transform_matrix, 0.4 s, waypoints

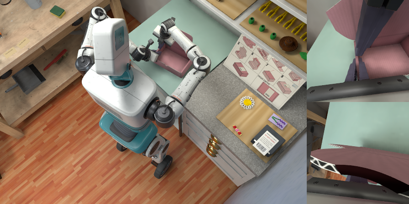R 477 110 92, 0 28 -96, 0 -96 -28, 0. L 462 121 34, 64 0 -77, 0 -100 0, 9. Base. Camera -257 -545 1530, 26 30 -92, 58 -81 -10
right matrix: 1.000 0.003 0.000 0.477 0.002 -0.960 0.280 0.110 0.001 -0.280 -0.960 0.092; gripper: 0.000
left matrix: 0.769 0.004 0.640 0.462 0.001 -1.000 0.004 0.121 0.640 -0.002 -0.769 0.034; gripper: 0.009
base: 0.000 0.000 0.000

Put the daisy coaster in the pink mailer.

right matrix: 0.992 -0.101 0.073 0.466 -0.114 -0.974 0.194 0.040 0.052 -0.201 -0.978 0.132; gripper: 0.050
left matrix: 0.771 0.003 0.637 0.462 0.002 -1.000 0.003 0.121 0.637 -0.001 -0.771 0.034; gripper: 0.027
base: 0.000 0.000 0.001
